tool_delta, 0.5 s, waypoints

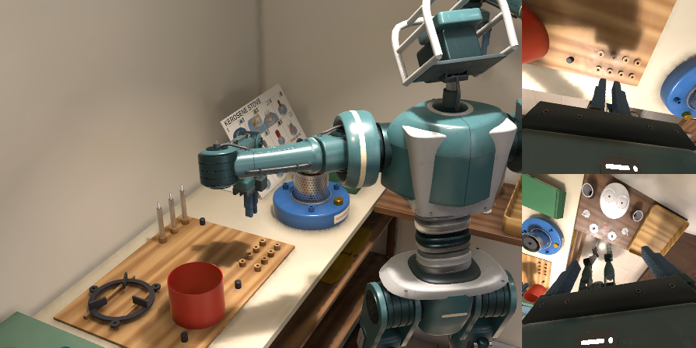R 593 584 1891, 0 100 0, 99 0 12, 110. L -55 918 1552, -1 100 0, 49 0 87, 12. Base. Camera 1101, -1 46 89, 100 3 0

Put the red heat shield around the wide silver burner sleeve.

R500500500 L509306524500499499500 B500500500
